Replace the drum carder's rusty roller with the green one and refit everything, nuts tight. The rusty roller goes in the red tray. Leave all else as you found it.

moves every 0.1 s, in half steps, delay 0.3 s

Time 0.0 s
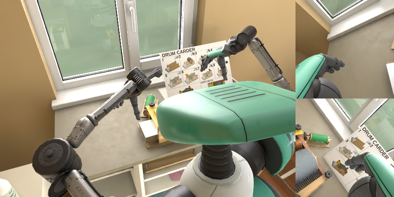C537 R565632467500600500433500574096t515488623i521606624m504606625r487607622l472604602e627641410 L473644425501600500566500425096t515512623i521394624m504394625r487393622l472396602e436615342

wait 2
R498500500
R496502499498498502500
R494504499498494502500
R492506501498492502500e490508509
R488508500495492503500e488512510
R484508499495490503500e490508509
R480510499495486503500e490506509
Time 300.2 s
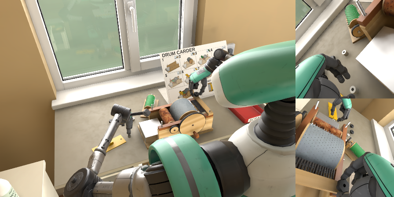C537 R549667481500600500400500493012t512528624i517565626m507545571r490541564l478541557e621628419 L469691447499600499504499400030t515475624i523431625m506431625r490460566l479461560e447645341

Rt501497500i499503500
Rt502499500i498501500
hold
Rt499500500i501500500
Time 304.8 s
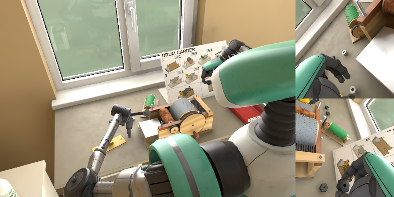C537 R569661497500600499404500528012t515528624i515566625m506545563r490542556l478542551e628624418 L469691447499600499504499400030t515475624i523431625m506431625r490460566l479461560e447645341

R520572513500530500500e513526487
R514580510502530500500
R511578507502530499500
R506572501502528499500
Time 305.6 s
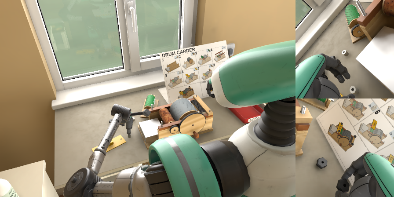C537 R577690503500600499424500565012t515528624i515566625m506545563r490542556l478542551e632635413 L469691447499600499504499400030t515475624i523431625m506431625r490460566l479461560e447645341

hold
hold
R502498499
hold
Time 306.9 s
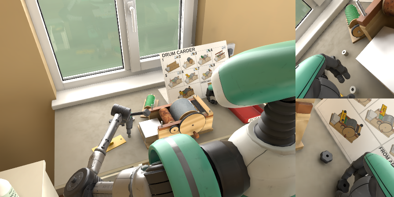C537 R577698503500600499426500568012t515528624i515566625m506545563r490542556l478542551e630637413 L469691447499600499504499400030t515475624i523431625m506431625r490460566l479461560e447645341

hold
hold
hold
hold
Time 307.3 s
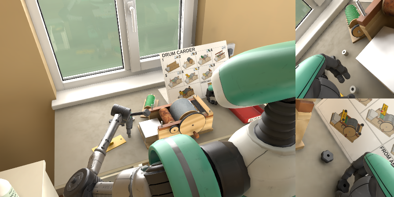C537 R577698503500600500426500568012t515528624i515565625m506545563r490542556l478542551e630637413 L469691447499600499504499400030t515475624i523431625m506431625r490460566l479461560e447645341

hold
Rt501507499i501493499
Rt500501500i500499500
Rt500499500i500501500
Rt500499500i500501500
Rt500498500i500502500
Rt500498500i500502500
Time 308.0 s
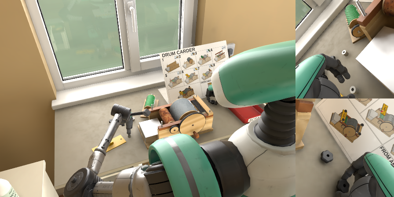C537 R577698503500600499426500568015t515526625i515567625m506545563r490542556l478542551e630637413 L469691447499600499504499400030t515475624i523431625m506431625r490460566l479461560e447645341

Rt500495500i500505500m500499503r500499502l500499502
Rm500499506r500499504l500499503
Rl501498506
Ri500502500m500500506r500499506l500499504
Rm500500506l500500503
Rr500499505l500500502
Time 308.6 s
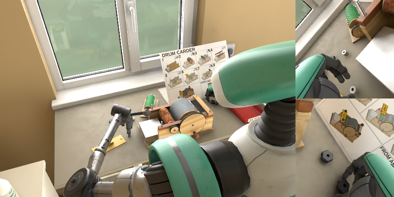C537 R577698503500600499426500568021t515521625i515572625m506544568r490541559l478540554e630637413 L469691447499600499504499400030t515475624i523431625m506431625r490460566l479461560e447645341

Rr500500502
Rm500500501r500500502
Rl501500501
hold
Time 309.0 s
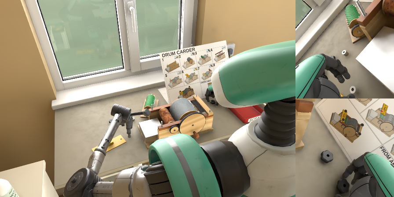C537 R577698503500600499426500568022t515521625i515573625m506544574r490540566l479540559e630637413 L469691447499600499504499400030t515475624i523431625m506431625r490460566l479461560e447645341

hold
R500486500l500499501
R500474500i499500500
R500470500i500499500
R500476500
R500486500
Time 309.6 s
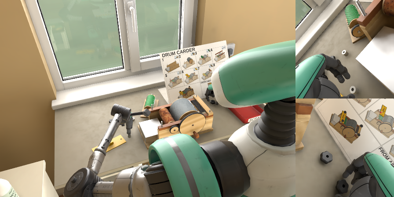C537 R577694503500600500426500568022t515521625i515573625m506544574r490540566l479539560e631636413 L469691447499600499504499400030t515475624i523431625m506431625r490460566l479461560e447645341

hold
hold
hold
Rt500497501i500505501m500500505
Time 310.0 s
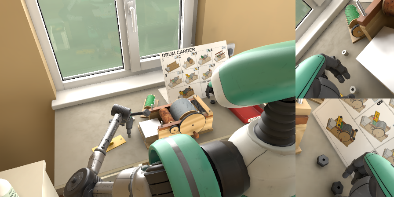C537 R577692503500600499426500568022t515521625i515573626m506544574r490540566l479539560e632635413 L469691447499600499504499400030t515475624i523431625m506431625r490460566l479461560e447645341

Rt500487502i502515502m499505523
Rt500476500i505525500m497528544
Rt501473497i507524498m498552543
Rt501480497i506517497m500551525
Rm503536506
Rt500496499m502517500
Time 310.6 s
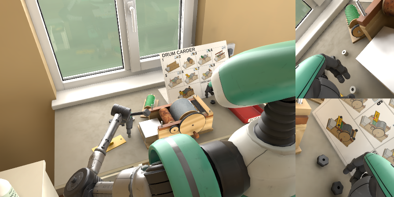C537 R577692503500600499426500568057t514503626i519593627m503558611r490540566l479539560e632635413 L469691447499600499504499400030t515475624i523431625m506431625r490460566l479461560e447645341

hold
hold
R500484500500494500500t500508501i501494501m500496500
R499466498500486500500t500513501i500489501m500490500
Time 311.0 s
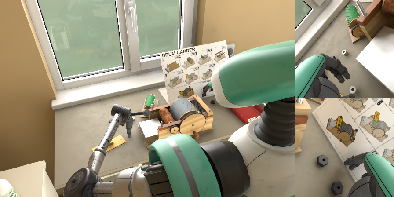C537 R577692503500600499426500568096t515488623i523605624m506606625r490540566l479539560e632635413 L469691447499600499504499400030t515475624i523431625m506431625r490460566l479461560e447645341

R497446495500478500500t500516501i500486501m500488500
R496436491500472500500t500513500i500489500m500488500
R494430482500468502500t500513500i500489500m500488500
R490428475498468501500t500514500i500490500m500488500
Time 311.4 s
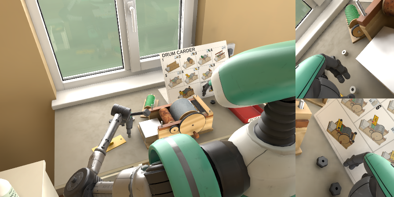C537 R577687503500600500422500562084t515498624i523596626m506599625r490540566l479539560e632633414 L469691447499600499504499400030t515475624i523431625m506431625r490460566l479461560e447645341

R486436466498468500500t500514500i500489500m501488500
R481444458500468500500i500489500m501488500
R480456448498470500500t500502500i500495500m500489500
R476466439498470501500t500501500i500495500m500495500e522492495
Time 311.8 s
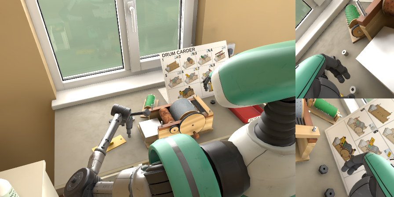C537 R575672499500600500409500542053t515515624i523582626m506584625r490540566l479539560e634629415 L469691447499600499504499400030t515475624i523431625m506431625r490460566l479461560e447645341

R473478432498466501500t500499500m500500499
R472486428498464500500t500505499i500495499m500499499r500500498l500500499
R469494425498466500500t500499500i500499500m500499500r499500500l501500500
R469498423498466501500t500503499i500498499m500497500r500500499l500500499
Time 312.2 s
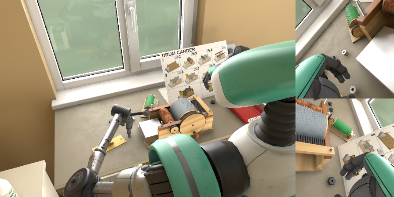C537 R571663487500600501402500519037t515521624i523573626m506573625r490540566l479539560e638627413 L469691447499600499504499400030t515475624i523431625m506431625r490460566l479461560e447645341

R469500423498464501500t500499500i500501500m500499500r500500501l500500501
R471502425498466500500t500502500i500499500l500501500
R473502432498470500500t500506500i500498500m500498500r500500499l500501499
R477502441498474501500t500499501i500501501m500500501r499500500l501500500
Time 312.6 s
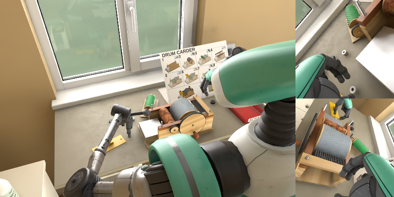C537 R565662470500600501400500493032t515523624i523570625m506571625r490540565l479539559e641630411 L469691447499600499504499400030t515475624i523431625m506431625r490460566l479461560e447645341

R484500457498480501500i500502500r500500501l500499501
R490500473498488500500r500500501
R493500486498494500500
hold
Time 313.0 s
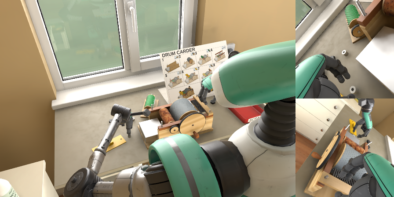C537 R560662456500600501404500471030t515525624i523570626m506571625r490540565l479539559e642631410 L469691447499600499504499400030t515475624i523431625m506431625r490460566l479461560e447645341

hold
hold
R502502499
R503506497
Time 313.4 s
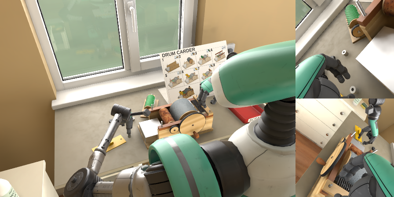C537 R559662454500600500405500467034t515522625i523571625m506571626r490540566l478539560e641632410 L469691447499600499504499400030t515475624i523431625m506431625r490460566l479461560e447645341

R501508494
R501508494
R503508495
R503508495
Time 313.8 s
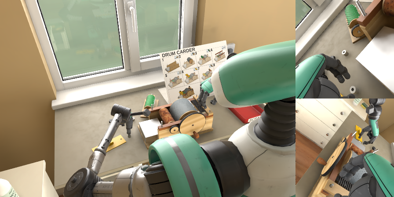C537 R559663453500600500405500468034t515522625i523571625m506571626r490540566l478539560e642632410 L469691447499600499504499400030t515475624i523431625m506431625r490460566l479461560e447645341

R504508493
R504510493
R503510495
R501508496
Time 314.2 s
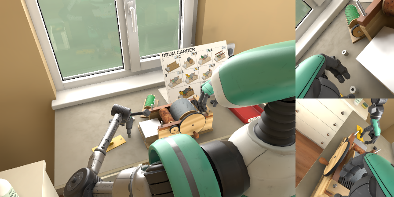C537 R560665452500600500405500468034t515522625i523571625m506571626r490540566l478539560e643633409 L469691447499600499504499400030t515475624i523431625m506431625r490460566l479461560e447645341

R501508496
R500510498
R500510500
R500510500
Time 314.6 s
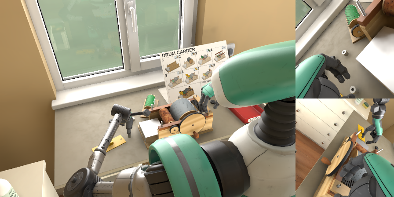C537 R560667451500600500405500468034t515522625i523571625m506571626r490540566l478539560e644633408 L469691447499600499504499400030t515475624i523431625m506431625r490460566l479461560e447645341

R500510498
R500510498
R500508500
R500508500
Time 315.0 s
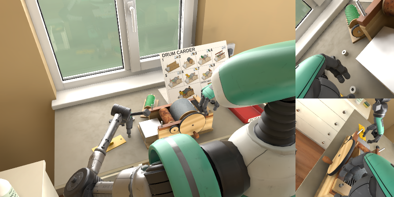C537 R560669451500600500405500468034t515522625i523571625m506571626r490540566l478539560e644634408 L469691447499600499504499400030t515475624i523431625m506431625r490460566l479461560e447645341

R500510500
R500510500
R500500500
R502498500m500501500
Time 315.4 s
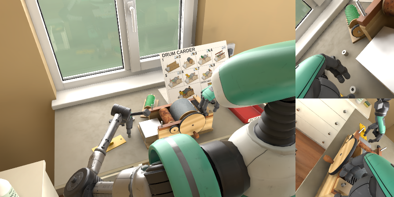C537 R560671451500600500405500468034t515522625i523571625m506571625r490540566l478539560e644635407 L469691447499600499504499400030t515475624i523431625m506431625r490460566l479461560e447645341

hold
hold
hold
hold
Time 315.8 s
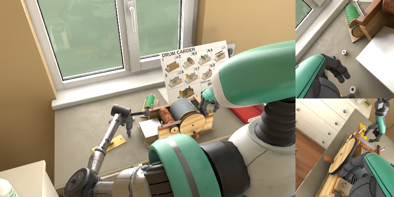C537 R560671451500600500405500468034t515522625i523571625m507571625r490540566l478539560e644635407 L469691447499600499504499400030t515475624i523431625m506431625r490460566l479461560e447645341

Rt500503500i500499500m500499500
Rt500506500i500496500m500495500
hold
Rt500506500i500496500m500495500
Rt500505500i500496500m500495500
Rt500505500i500496500m500495500
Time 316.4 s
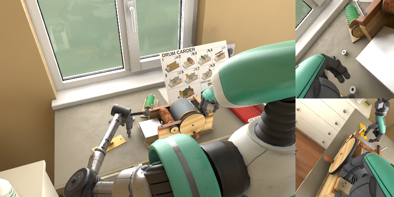C537 R560671451500600500405500468026t515527625i523568625m507568625r490540566l478539560e644635407 L469691447499600499504499400030t515475624i523431625m506431625r490460566l479461560e447645341

Rt500500499i500498500m500500499
Rt500509497i500497499m500496498r500500499l501501499
Rt501519494i499493498m499492497r500500497l501500497
Rt502527490i498489496m499487495l501500497
Rr500500497l501500497
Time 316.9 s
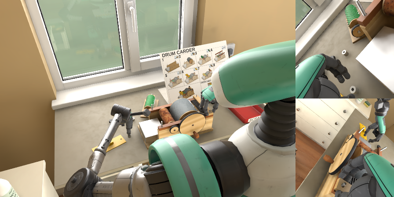C537 R560671451500600500405500468021t515529624i524565625m507566625r490540566l478539560e644635407 L469691447499600499504499400030t515475624i523431625m506431625r490460566l479461560e447645341

Ri499488496r500500497l501500497
Rt503524491r500500497
Rr500500497l500500498
hold
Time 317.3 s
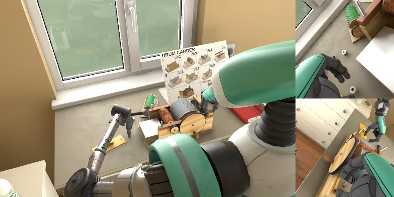C537 R560671451500600500405500468018t515532624i523565625m506565625r490540563l479539556e644635407 L469691447499600499504499400030t515475624i523431625m506431625r490460566l479461560e447645341

Rr500501497l500501498
R500498498502500500500
R500498498506500501500
R500494500506500501500r499501499l500501499
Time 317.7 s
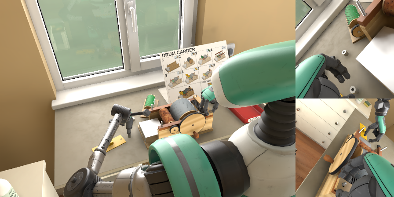C537 R560671451500600500405500468018t515532624i524565625m506565625r490540559l479539554e644635407 L469691447499600499504499400030t515475624i523431625m506431625r490460566l479461560e447645341

R500490500504500501500
R500488498
R500488500r500501499l500501499
R500486500
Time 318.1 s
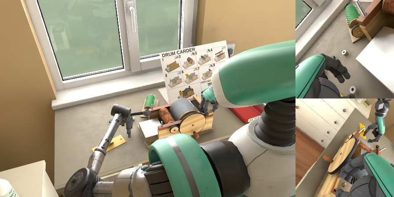C537 R560670451499600503405500468018t515532624i524565625m506565625r490541557l479541552e645634407 L469691447499600499504499400030t515475624i523431625m506431625r490460566l479461560e447645341

R500486500
R500488500r500502499
R500488500
R500488500
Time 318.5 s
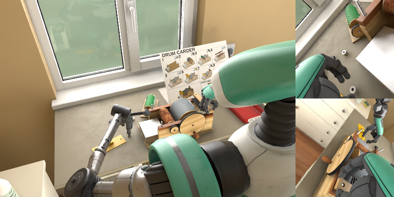C537 R560667451499600503405500468018t515532624i524565625m506565625r490542556l478542551e646634407 L469691447499600499504499400030t515475624i523431625m506431625r490460566l479461560e447645341

R500488500
R500488500
R500486500
R499488498
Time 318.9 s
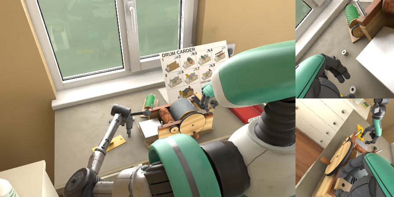C537 R560665451499600503405500468018t515532624i524565625m506565625r490543556l478542551e645633407 L469691447499600499504499400030t515475624i523431625m506431625r490460566l479461560e447645341

hold
R500498500
hold
hold
